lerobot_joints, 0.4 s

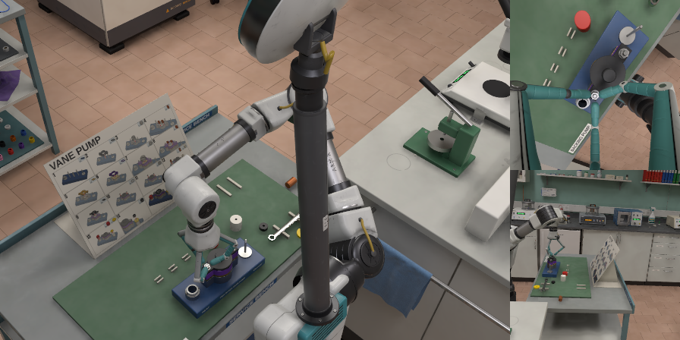R joints 139 23 -108 117 -59 79 81, 368 -5 98, 0 -9 -100, -100 -4 1, 17, tips 0 -15 168, 13 7 168, -13 7 168. Torso joints 211. Camera -281 596 1375, 45 -53 -72, -73 -68 5
{"j1.pos": 139.4, "j2.pos": 23.4, "j3.pos": -108.2, "j4.pos": 117.3, "j5.pos": -58.7, "j6.pos": 79.4, "j7.pos": 81.3, "grip.pos": 10, "thumb_x.pos": 0.0, "thumb_y.pos": -14.7, "thumb_z.pos": 167.8, "index_x.pos": 12.8, "index_y.pos": 7.2, "index_z.pos": 167.8, "middle_x.pos": -12.7, "middle_y.pos": 7.4, "middle_z.pos": 167.5, "t1.pos": 211.0}

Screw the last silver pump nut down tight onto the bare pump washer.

{"j1.pos": 130.6, "j2.pos": 24.5, "j3.pos": -98.7, "j4.pos": 116.8, "j5.pos": -64.0, "j6.pos": 87.1, "j7.pos": 26.0, "grip.pos": 10, "thumb_x.pos": 0.0, "thumb_y.pos": -14.9, "thumb_z.pos": 167.9, "index_x.pos": 12.1, "index_y.pos": 6.8, "index_z.pos": 167.8, "middle_x.pos": -12.8, "middle_y.pos": 7.6, "middle_z.pos": 167.4, "t1.pos": 210.6}
